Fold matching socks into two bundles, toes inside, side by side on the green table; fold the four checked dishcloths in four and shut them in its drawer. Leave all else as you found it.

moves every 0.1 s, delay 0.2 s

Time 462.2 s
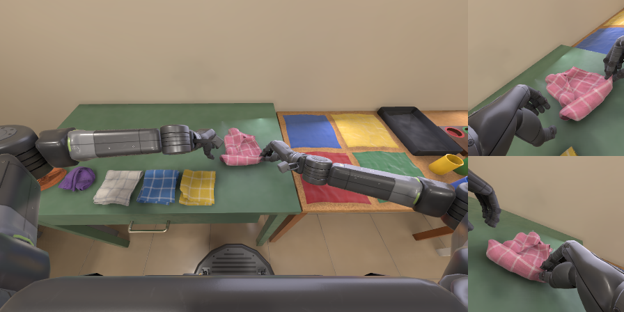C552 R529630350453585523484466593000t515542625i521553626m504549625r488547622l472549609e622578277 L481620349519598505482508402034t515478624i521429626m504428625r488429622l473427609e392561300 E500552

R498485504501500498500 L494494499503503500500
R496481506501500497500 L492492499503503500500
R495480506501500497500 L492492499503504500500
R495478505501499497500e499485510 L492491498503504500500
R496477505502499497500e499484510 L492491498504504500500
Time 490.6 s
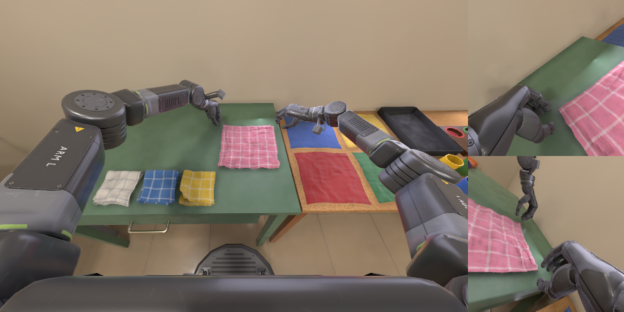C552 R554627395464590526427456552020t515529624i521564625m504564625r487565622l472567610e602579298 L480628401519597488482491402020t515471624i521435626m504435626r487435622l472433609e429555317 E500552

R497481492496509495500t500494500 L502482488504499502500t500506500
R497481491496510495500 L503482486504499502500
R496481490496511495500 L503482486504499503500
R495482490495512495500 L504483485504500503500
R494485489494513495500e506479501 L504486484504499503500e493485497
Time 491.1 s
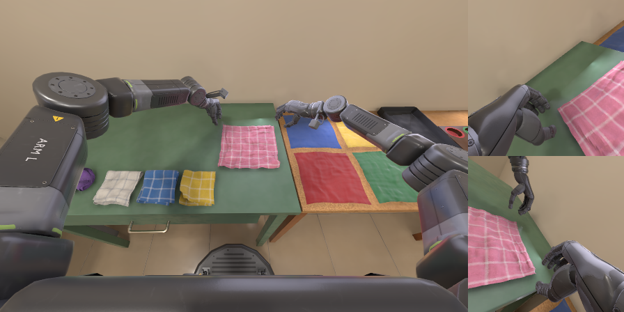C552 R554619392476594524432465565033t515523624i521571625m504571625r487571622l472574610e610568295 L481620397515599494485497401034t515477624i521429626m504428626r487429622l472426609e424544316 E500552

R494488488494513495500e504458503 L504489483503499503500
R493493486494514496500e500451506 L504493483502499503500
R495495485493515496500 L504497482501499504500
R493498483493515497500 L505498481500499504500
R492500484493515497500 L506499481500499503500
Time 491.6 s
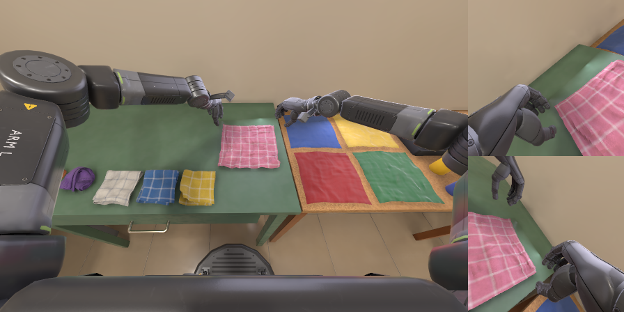C552 R551614386488597519447478582034t515523624i521571625m504571625r487572622l472574610e612549296 L484616389509600500486501401034t515477624i521428626m504428626r487428622l472426609e422536315 E500552

R491500485493515497500 L506501481500499503500
R489501485493515497500 L505501481501499503500
R489502484494514497500 L505502481500499503500
R489504484494513498500e492497507 L505502482500499503500e498504500
R489505485494513498500 L505504482
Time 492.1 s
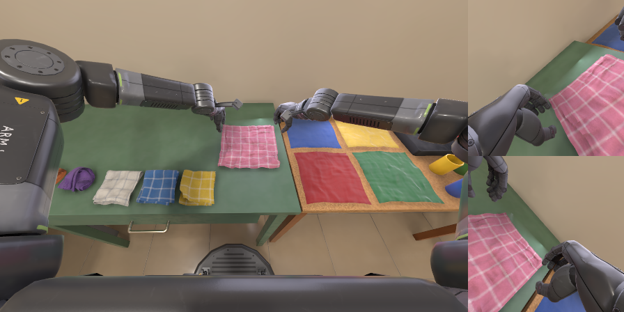C552 R547616378497600509469490595034t515523624i521571625m504571625r487572622l472574610e611546298 L486617380504600500488501401034t515477624i521428626m504428626r487428622l472426609e422533314 E500552

R489505486495512498500 L504505484500500502500
R490506487496510499500 L503504486500500502500
R491506487496508500500 L503504487
R495504492497505500500 L502503491
hold
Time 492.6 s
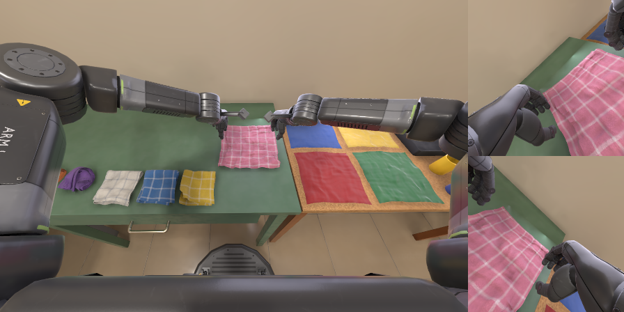C552 R543619371500600501488499599034t515523624i521571625m504571625r487572622l472574610e607546301 L489619372500600500489500401034t515477624i521428626m504428626r487428622l472426609e422535315 E500552

L500499498500499500500
hold
hold
L499499499
hold
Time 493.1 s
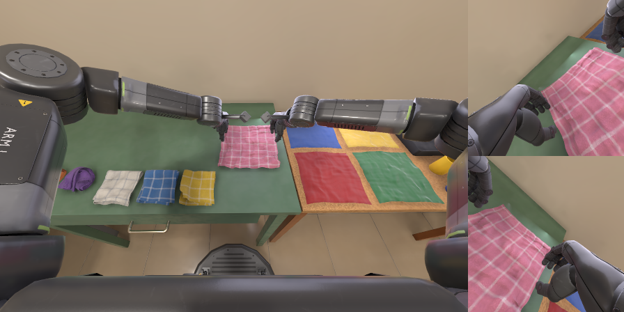C552 R542620370500600500489500599034t515523624i521571625m504571625r487572622l472574610e606546301 L489619371500600500490500401034t515477624i521428626m504428626r487428622l472426609e422535315 E500552

hold
hold
L499500499
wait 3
R499503499 L499503500t500501500i500499500m500499500r500499500l500499500
R499508499 L500508501
R499513500500501500500 L501512501
R499514502 L501513502
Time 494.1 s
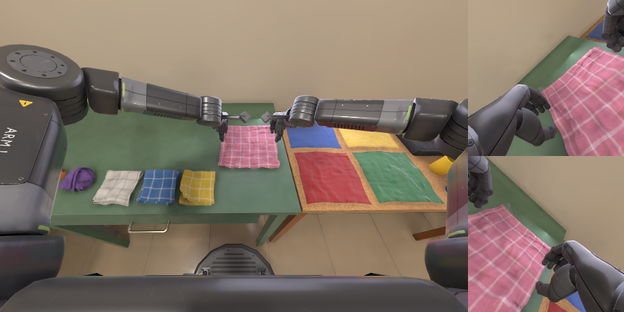C552 R542621371500600500489500599034t515523624i521571625m504571625r487572622l472574610e606547302 L489621372500600500490500401035t515478624i521428626m504428626r487428622l472426609e423537315 E500552

R499515502 L500514502500501500500
R499514501 L500514502
R499512500 L500512501e506506502
R500510500 L500511500
R500506500 L500505500
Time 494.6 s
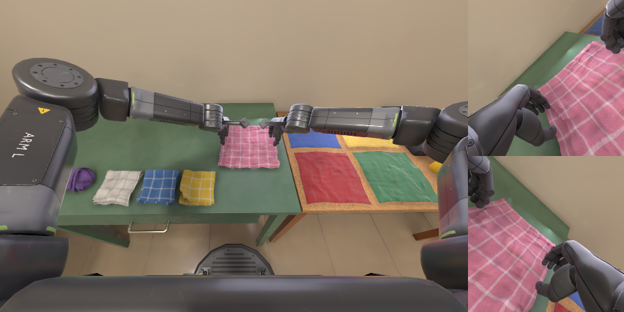C552 R542628371500600500490500600034t515523624i521571625m504571625r487572622l472574610e604552303 L490628373500600500489500401036t515478624i521428626m504427626r487428622l472426609e425542316 E500552

hold
hold
L499499499
hold
R499500499 L499502499
R499504500 L500506499
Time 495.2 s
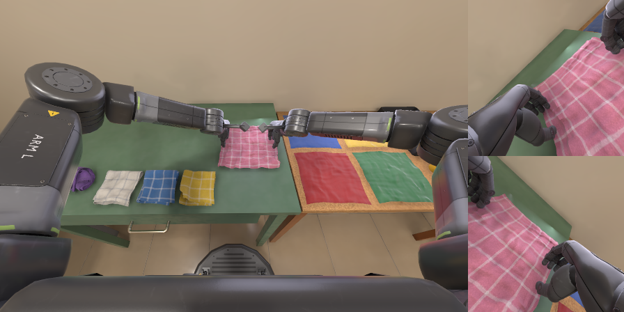C552 R542631372500600500490500600034t515523624i521571625m504571625r487572622l472574610e604553303 L490631373500600500489500401036t515478624i521428626m504427626r487428622l472426609e425543317 E500552

R499508500 L500508499
R500508500 L499509499
R500506499 L499507499
R500504499 L499505499
R499504499
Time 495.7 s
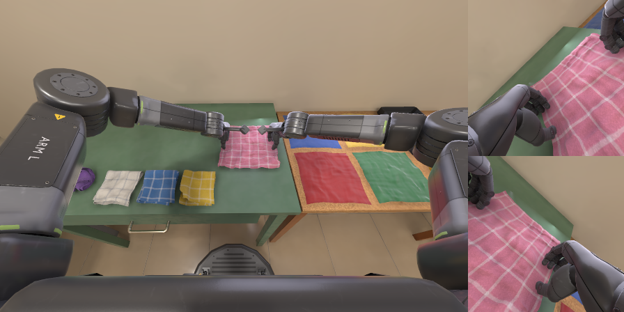C552 R542634372500600500490500600034t515523624i521571625m504571625r487572622l472574610e603555304 L490634374500600500489500401036t514478624i521428626m504428625r487428622l472426609e426545317 E500552

hold
R500503499 L499503499
Lt501501500
Rm500501501
Rt501500500
Lm500499500
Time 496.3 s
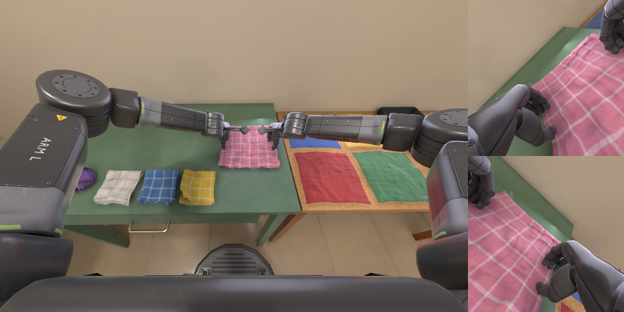C552 R542634373500600500490500600034t514522624i521571625m504571625r487572622l472574610e603555304 L490634374500600500489500401036t515479624i521428626m504428625r487428622l472426609e426546317 E500552

Rt502500500
Rt502500501
Rt501502501i500498501m500498501r500496500l501498500 Lt501498500i500503499m500502500r500504500l500503500
Rt501504500i500496500m500496500r500494500l501496500 Lt501496500i500506500m500505500r500506500l500505500
R500503498t501506500i500495500m500495500r500494500 L499502498i500505500r500506500l500505500
R500502498t501506500i500494500m500495500r500494500l500495500 Lt500496500i500504500m500505500r500506500l500505500
Rt501506500i500495500m500495500r500494500l500495500 Lt500496500i500505500m500505500r500506500l501505500
Rt501506500i500495500m500495500r500494500l500495499 Lt500496500i500505500r500506500l501505500
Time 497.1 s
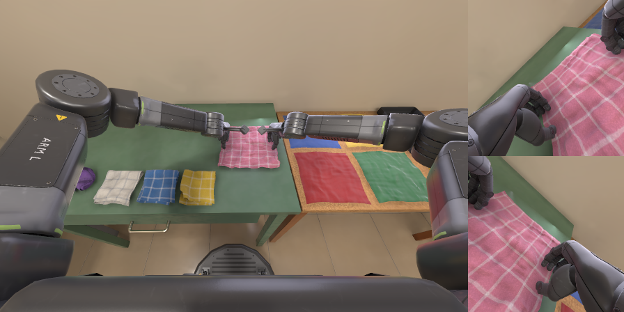C552 R542634373500600500490500600026t514525625i521566625m504566625r487565622l473569610e603555304 L490634374500600500489500401028t515476624i521433625m504433625r487435622l472431609e426546317 E500552

Rt500506500i500494500m500495500r500494500l500494499 L499502499t500495500i500505500m500505500r500506500l500505500
R500502499t500506500i500495500m500495500r500494500l500495500 Lt500495500i500505500m500505500r500506500l500505500
Rt500507499i500494500m500495500r500494499l500496500 Lt500495500i500505500m500505500r500506499l500505500
Rt501508499i500494500m500495500r500494499l500496500 Lt500494500i500505500m500505500r500506499l500505500
Rt501507499i500494500m500495500r500494500l500495500 Lt501494500i500506500m500505500r501506500l500505500
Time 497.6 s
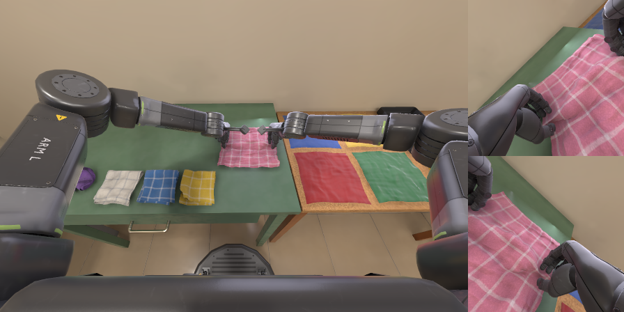C552 R542634373500600500490500600012t514531625i521558626m504558625r487555622l473561609e603555304 L490634374500600500489500401016t514472624i521441626m504441625r487444622l472439609e426546317 E500552

Rt500506500i500493499m500495500r501495500l500495500 Lt501494500i500506500m500505500r501505500l500505500
Rt500502499i500492498m500495500r501496500l500495500 L499502499t501494500i500506500m500505500r500505500l500505500
Ri500492498m500494500l500495500 Lt500493500i500507499m500505500l500505500
Rm500495500l500495500 Lt500492499i500507498m500506500l500505500
Rt501509498m500500499l500496500 Lt500492500m500505500
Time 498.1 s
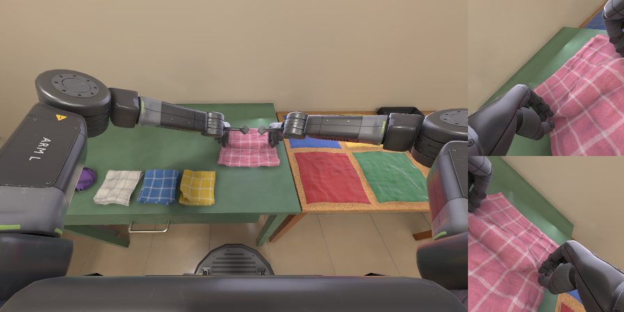C552 R542634373500600500490500600001t515534624i521550625m504550625r488548622l472553609e603555304 L490634374500600500489500401003t515466625i521449626m504448625r487452622l472447609e426545317 E500552

Rt502521494i499493497m500498498 Lt501490497i499505498m500502498
Rt504531488i498487494m501495497 Lt502478492i498512495m501505497
Rt504531486i498484492m501493496 L499502499t504468485i498518492m501508495
R500502499t504530486m501492496 Lt504467484i498519491m501509496
hold
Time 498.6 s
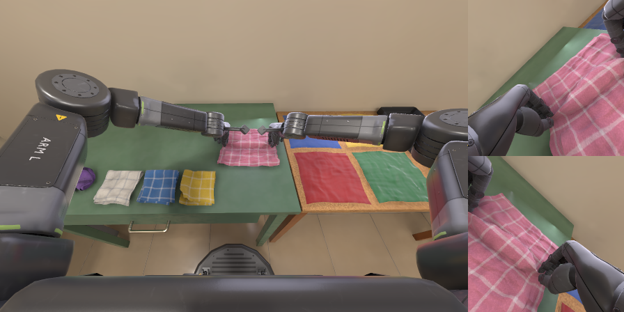C552 R542634373500600500490500600000t515538624i520551626m504550625r488547622l472549609e603555304 L490634374500600500489500401000t514463625i520451625m504451625r487453622l472451609e426546317 E500552

hold
hold
L500502499
hold
R500503499
hold
hold
R500502498
hold
R499502499 L500503498
L500502498
hold
Lt504468485
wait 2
R500497498 L500497498
R500492498500500501500 L500492498500500499500
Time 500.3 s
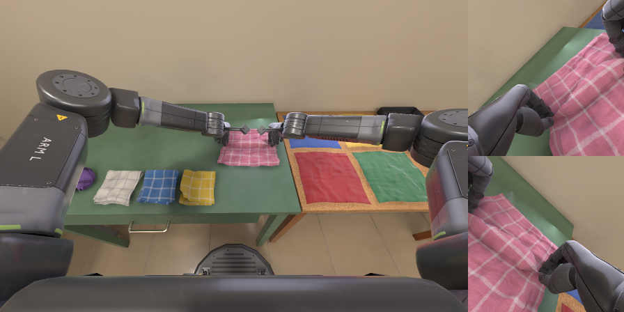C552 R542634373500600500490500600000t515538624i520551626m504550625r488547622l472549609e603555304 L490634374500600500489500401000t515462625i522451625m505452625r487453622l472451609e426546317 E500552

R500486499500499501500 L500486499500500498500
R500482499500499502500 L499482499500501498500
R500481498500499502500 L499481498500501498500
R501481498500499502500 L499481498499501497500
R501480499499499503500 L499480499499501497500
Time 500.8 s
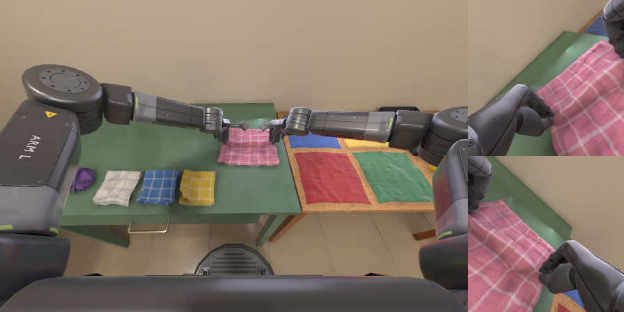C552 R542627372497600500489500599000t514539624i520551626m504550625r488547622l472549609e605552302 L490627373503600500488500401000t515462625i522451625m505452625r487453622l472451609e424542316 E500552

R501479499499498503500 L499478499500501497500e494486496
R502478499500498503500e505488496 L500478498500502497500
R503477498500499503500 L500478497499502497500
R503477498500499503500 L500478497499501497500
R503478498499499502500 L500479497500501497500
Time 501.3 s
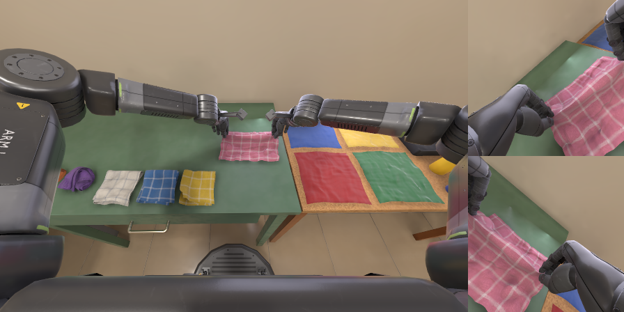C552 R543617372492600499486500599000t514539624i520551626m504550625r488547622l472549609e609547299 L491616372508600498485499401000t515462625i522451625m505452625r487453622l472451609e420536314 E500552

R503479498499499502500 L500479497500501498500
R502479497500499502500 L501479496500501498500
R502481495500499502500 L501480494500501498500
R502482493 L501482493
R502482493500499501500 L501483493499501499500e497489496
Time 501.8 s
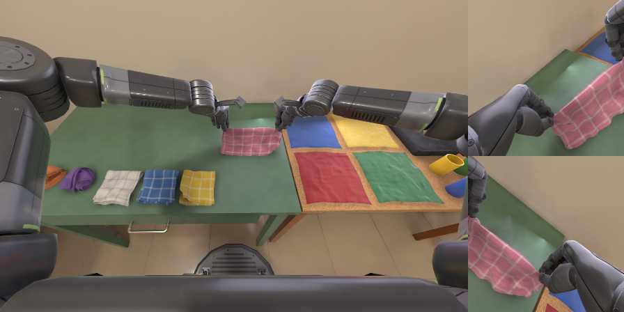C552 R544607370488599498485500599000t514539624i520551626m504550625r488547622l472549609e612543296 L491606371512599498483500401000t515462625i522451625m505452625r487453622l472451609e416531312 E500552

R502483493500499501500 L501484493e498488496
R501486493 L501485493500501499500
R501488493 L501488493500500499500
R500492495 L500492495500500499500
hold
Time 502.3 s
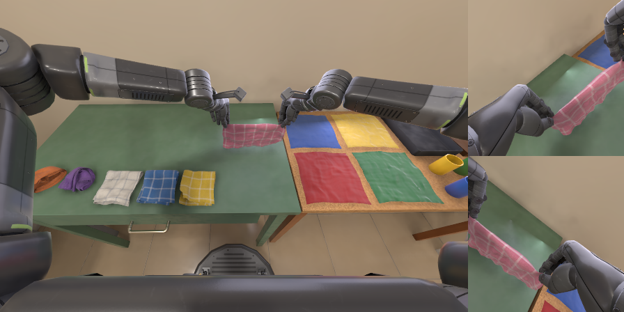C552 R545601368487599498484500599000t514539624i520551626m504550625r488547622l472549609e615541293 L492600368513599497482500402000t515462625i522451625m505452625r487453622l472451609e414527310 E500552

L499499499
hold
hold
hold
B498500500
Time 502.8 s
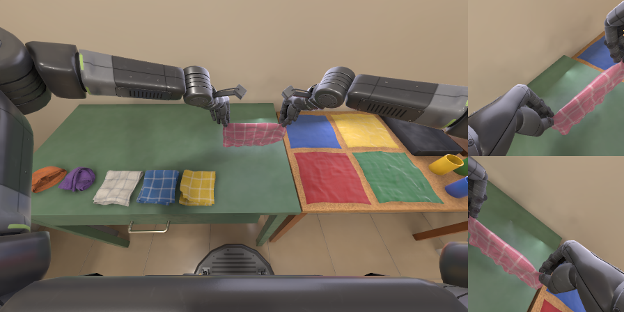C552 R545600367487599498484500599000t514539624i520551626m504550625r488547622l472549609e615540293 L492600368513599497482500402000t515462625i522451625m505452625r487453622l472451609e414526310 E500552

B488500499
B473500499
B458500498
B452501498
B453501498
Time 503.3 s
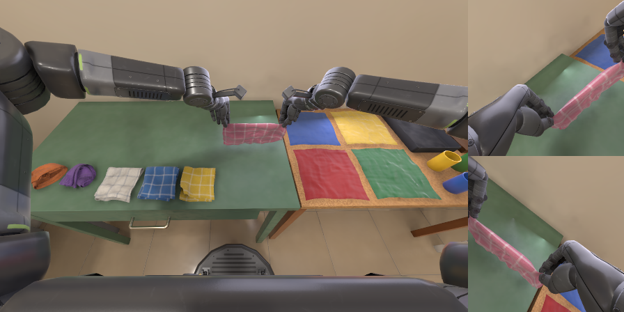C553 R545600365487599497484501599000t514539624i520551626m504550625r488547622l472549609e616540289 L492600366513599497482499402000t515462625i522451625m505452625r487453622l472451609e414526306 E500552

B462500498
B477500499
hold
hold
hold
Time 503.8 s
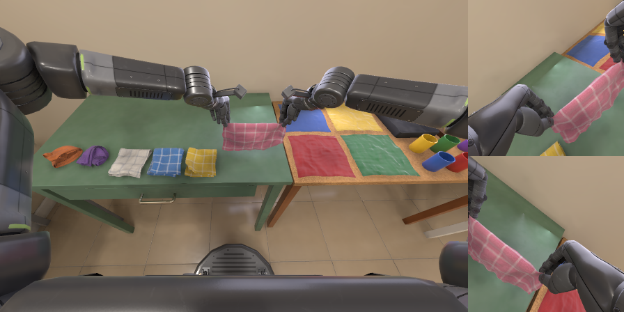C552 R545599369487599499484499599000t514539624i520551626m504550625r488547622l472549609e615541296 L492599369513599498482500402000t515462625i522451625m505452625r487453622l472451609e414527313 E500552

hold
R500495494
hold
hold
hold
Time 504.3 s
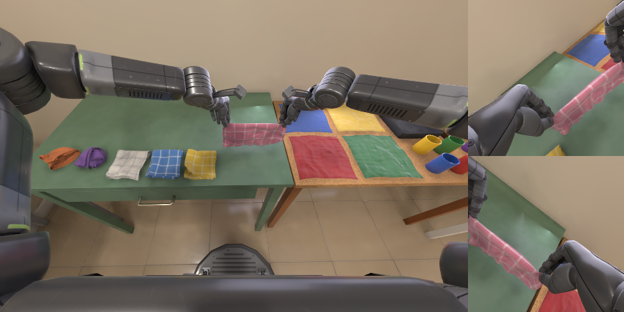C552 R545599367487599498484500599000t514539624i520551626m504550625r488547622l472549609e615540293 L492599367513599497482500402000t515462625i522451625m505452625r487453622l472451609e414526310 E500552

hold
hold
hold
L499498498
hold
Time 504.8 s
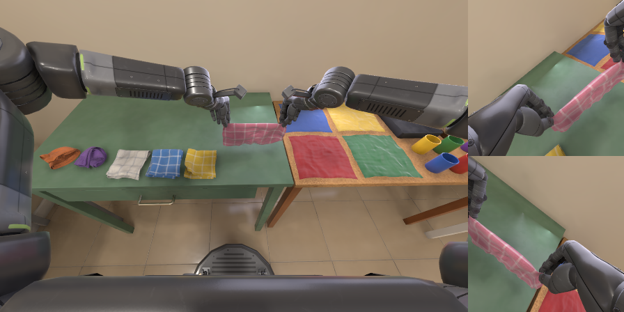C552 R545600367487599498484500599000t514539624i520551626m504550625r488547622l472549609e615540293 L492600368513599497482500402000t515462625i522451625m505452625r487453622l472451609e414526310 E500552

hold
hold
R499499500
hold
hold
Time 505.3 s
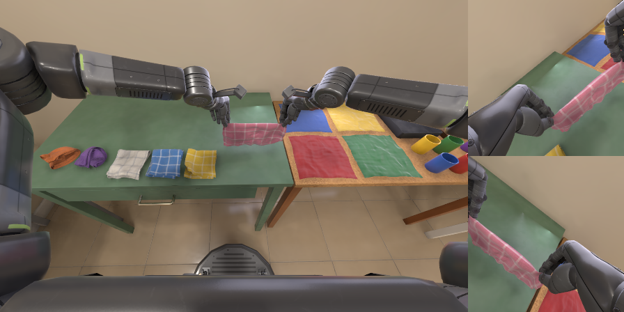C552 R546600367487599498484500599000t514539624i520551626m504550625r488547622l472549609e615540293 L492600368513599497482500402000t515462625i522451625m505452625r487453622l472451609e414526310 E500552

hold
hold
hold
hold
R499499493 L499499493
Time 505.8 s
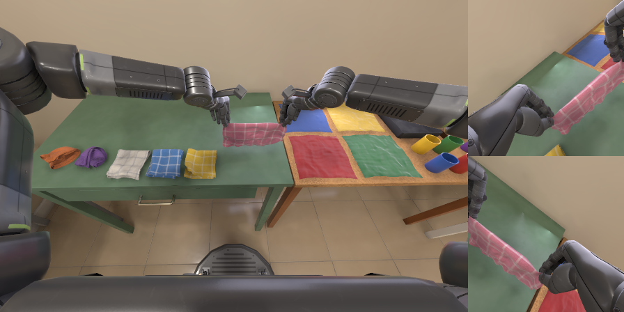C552 R545600368487599498484500599000t514539624i520551626m504550625r488547622l472549609e615540293 L492600368513599497482500402000t515462625i522451625m505452625r487453622l472451609e414526310 E500552

R499499486 L499499486
R499499481 L498499481
R499499479 L498499479
R499499478 L498500478
R499499477 L498500477
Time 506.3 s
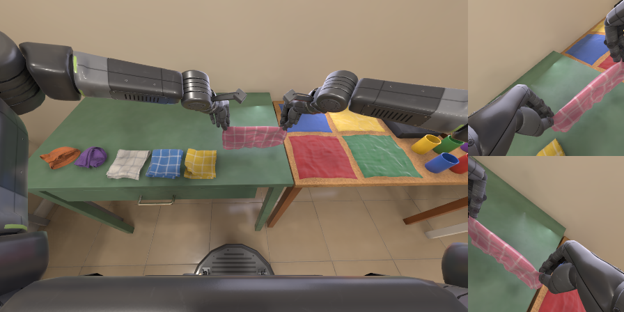C552 R545600361487599498484500599000t514539624i520551626m504550625r488547622l472549609e618541290 L492600361513599497482500402000t515462625i522451625m505452625r487453622l472451609e412526309 E500552

R499500476500499500500 L498500475e495496496
R499500475 L498499475e496495496
R499500475 L498500474e495496496
R499499475 L498500474e496499497
R499500475 L498500475e495498497
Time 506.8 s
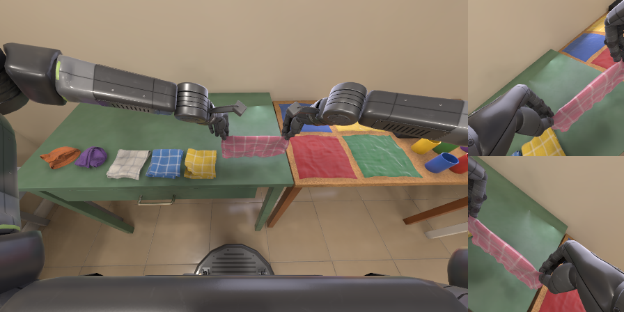C552 R545600350487599498483499599000t514539624i520551626m504550625r488547622l472549609e622542284 L492600350513599498482500402000t515462625i522451625m505452625r487453622l472451609e409524307 E500552

R498499476 L498499476e496498497
R499500478 L498500477e497500498
R499500479 L498500479e497500498
R499499481500499501500 L498500481e498498498
R499499484 L498500484
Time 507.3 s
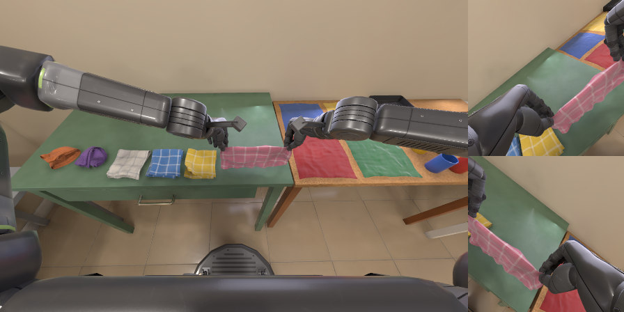C552 R545601337487599498483500599000t514539624i520551626m504550625r488547622l472549609e626542279 L491600337513599497482500402000t515462625i522451625m505452625r487453622l472451609e406523306 E500552

R499499490 L499500489
hold
hold
hold
hold
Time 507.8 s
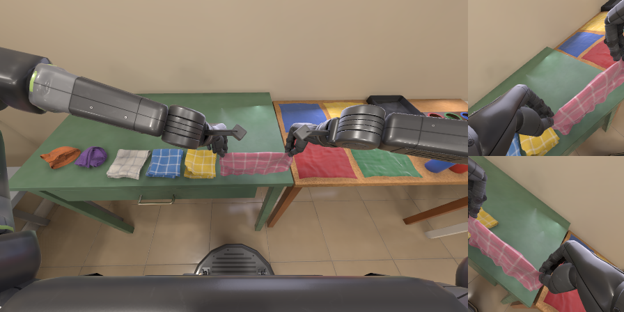C552 R545601334486599498482499598000t514539624i520551626m504550625r488547622l472549609e627543277 L491601334513599497482500402000t515462625i522451625m505452625r487453622l472451609e406523305 E500552

hold
hold
hold
R500505497498500500500 L499505497499499500500
R500511494497500499500 L499511494498499500500
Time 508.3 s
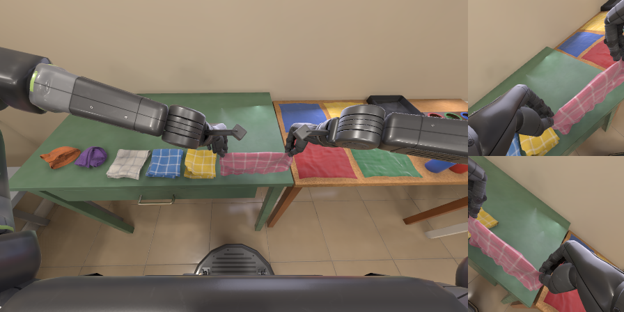C552 R545601334486599498482500598000t514539624i520551626m504550625r488547622l472549609e627543277 L491601334513599497482500402000t515462625i522451625m505452625r487453622l472451609e406523305 E500552

R499515495496500499500e498501504 L499516494497500500500
R499516497496500499500e497501506 L499516498497500500500
R499515504495501499500 L499515504496500500500
R499515509494500499500 L499514510495500501500
R499513517494500499500 L499513517493500501500
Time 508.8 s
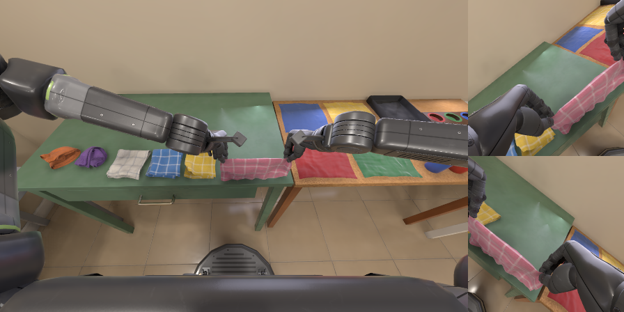C552 R545609333488599490483508598000t514539624i520551626m504550625r488547622l472549609e626544280 L491609333513599491483493402000t515462625i522451625m505452625r487453622l472451609e407527307 E500552

R499513522493500499500 L499514522492500501500
R499514524493500498500 L499514524492500501500e510504506
R499514523492500498500 L499514524493500501500
R499515521492500498500 L499515522493500501500
R499516520492500499500 L499517519492500502500
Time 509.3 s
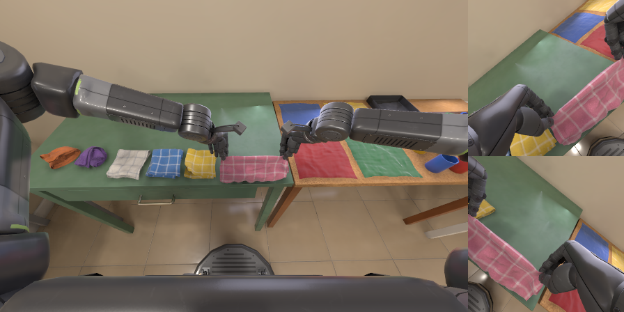C552 R545616343490597478483520597000t514539624i520552626m504550625r488547622l472549609e619545289 L491616343511597479483481403000t515462625i522451625m505452625r487453622l472451609e412531310 E500552

R499517518492500499500 L499517517491500502500
R500516518492500498500 L499516517492500501500
R500516516493500498500e481504518 L499516516493500501500
R499515515494500499500 L499516515494500501500
R499515514495500499500 L499515515494500501500
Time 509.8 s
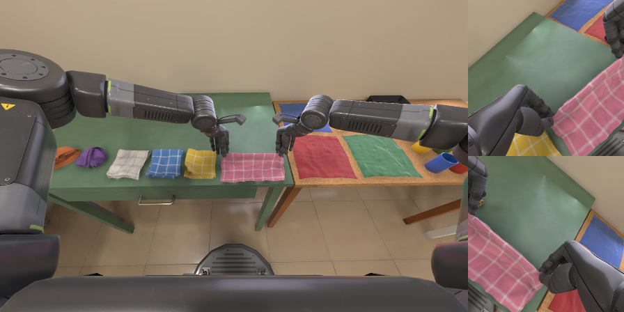C552 R545625352492593464483534593000t514539624i520552626m504550625r488547622l472549609e611548298 L491625352508593465484467407000t515462625i522451625m505452625r487453622l472451609e417538314 E500552

R499515512495500499500 L499514513495500501500
R499512511496500499500 L500512512496500501500
R500510509497500499500 L500510509497500501500
R500505505 L499506505
R499501501
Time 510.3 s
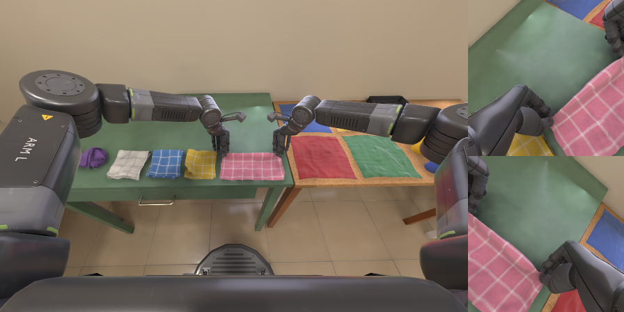C552 R545633359494590456484543589000t514539624i520552626m504551625r488547622l472549609e604552303 L491633359507590456485458411000t515462625i522451625m505452625r487453622l472451609e423546316 E500552

hold
hold
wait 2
R501499500
hold
hold
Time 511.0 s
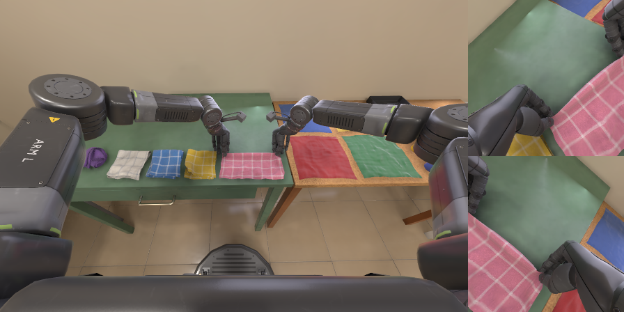C552 R545633359494590456484542589000t514539624i520552626m504551625r488547622l472549609e603553304 L491633359506590457485458411000t515462625i522451625m505452625r487453622l472451609e424547316 E500552

R500499499
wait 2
R499499501t504526488i500484493m500493496r499501500l500501500 L499499501t503471487i497516493m500506496r500499500l500499500
R499499503t502513495i501495497m500501498r499507501l499505500 L499499504t501485494i498504498m499497499r500493501l499495500
R499499505t501497500i502507500m500510500r500511500l499515501 L499499505t500502499i499491500m499490500r500489500l499485501
R499499506t501491501i503512501m501511501r500514500l500512500 L499499506t500508500i500487500m500490500r500486500l501489500
